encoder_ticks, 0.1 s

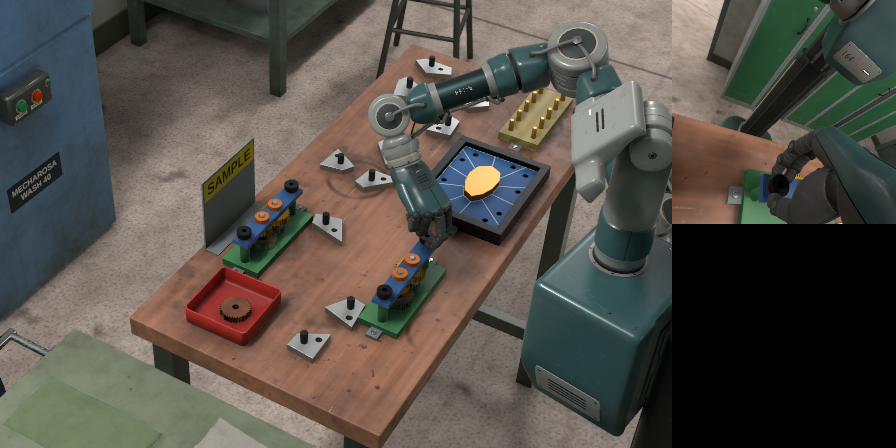R joints 113 35 -122 93 -39 90 57, 436 -119 88, -1 1 -100, -98 22 1, 17, tips 15 30 124, 25 62 125, 6 63 125, -10 43 56, -22 42 51. Torso joints 640. Base. Camera -361 1112 1347, 48 -59 -65, -76 -65 3
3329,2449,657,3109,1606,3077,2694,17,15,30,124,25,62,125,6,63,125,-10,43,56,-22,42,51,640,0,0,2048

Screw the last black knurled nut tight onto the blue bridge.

3356,2543,630,3164,1652,2913,2934,3,18,48,118,23,52,122,6,53,121,-10,43,56,-21,41,52,640,0,0,2048
